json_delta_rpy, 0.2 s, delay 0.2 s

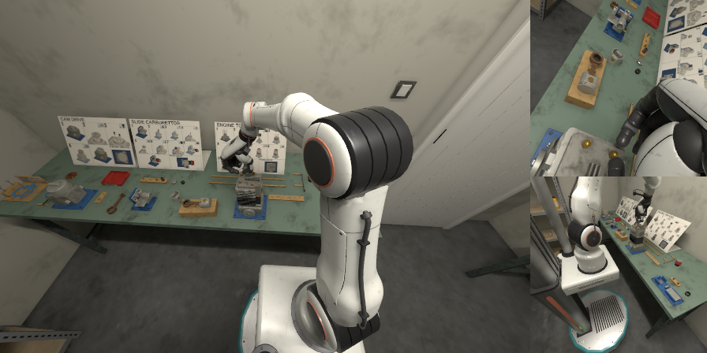R 537 292 1043, -3 -22 -97, 19 96 -23, 4, tips 24 48 155, 25 86 157, 9 61 105, -14 57 93, -30 56 85. Base. Head 3 49. Camera 19 162 1634, 65 3 -76, 5 -100 0

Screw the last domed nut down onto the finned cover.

{"arm": {"position": {"x": -0.6, "y": 1.8, "z": -0.4}, "rotation": {"roll": 3.8, "pitch": 0.6, "yaw": 16.8}}}
